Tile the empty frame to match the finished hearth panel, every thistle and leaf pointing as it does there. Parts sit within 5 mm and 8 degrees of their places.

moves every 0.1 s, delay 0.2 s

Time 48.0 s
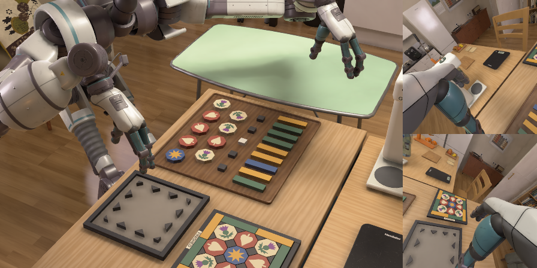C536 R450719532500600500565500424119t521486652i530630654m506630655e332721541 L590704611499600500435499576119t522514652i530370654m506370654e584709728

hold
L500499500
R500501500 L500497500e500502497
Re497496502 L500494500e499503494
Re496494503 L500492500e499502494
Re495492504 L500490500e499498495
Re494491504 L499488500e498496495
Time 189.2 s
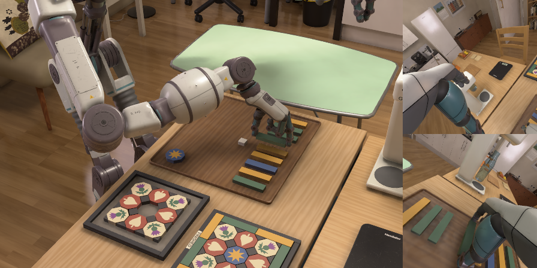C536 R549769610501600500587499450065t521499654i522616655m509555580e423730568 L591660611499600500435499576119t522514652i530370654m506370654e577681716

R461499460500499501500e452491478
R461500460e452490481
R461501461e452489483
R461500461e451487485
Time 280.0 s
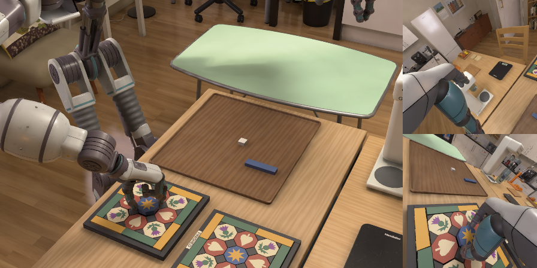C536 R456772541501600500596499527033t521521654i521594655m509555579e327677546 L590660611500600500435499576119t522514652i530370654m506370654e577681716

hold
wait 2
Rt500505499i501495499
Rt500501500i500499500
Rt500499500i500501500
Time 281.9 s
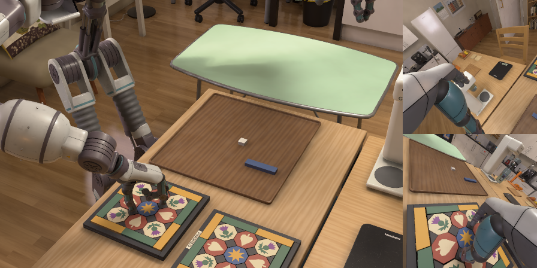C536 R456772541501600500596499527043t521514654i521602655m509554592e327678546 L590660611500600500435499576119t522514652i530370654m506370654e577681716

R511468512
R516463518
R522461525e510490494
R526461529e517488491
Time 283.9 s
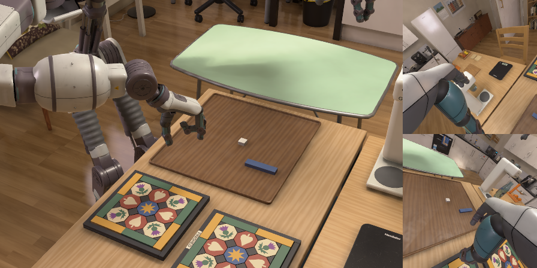C536 R483738571501600500596499527045t521513654i521603655m509554593e347669538 L590660611500600500435499576119t522514652i530370654m506370654e577681716

hold
hold
hold
hold
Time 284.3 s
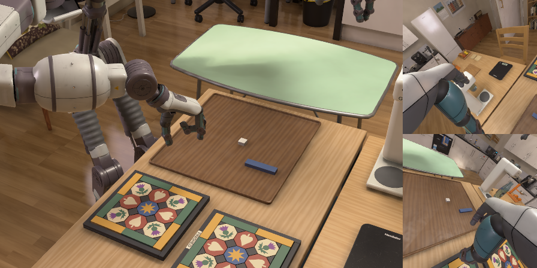C536 R483738571501600500596499527045t521513654i521603655m509554593e347669538 L590660611500600500435499576119t522514652i530370654m506370654e577681716

done
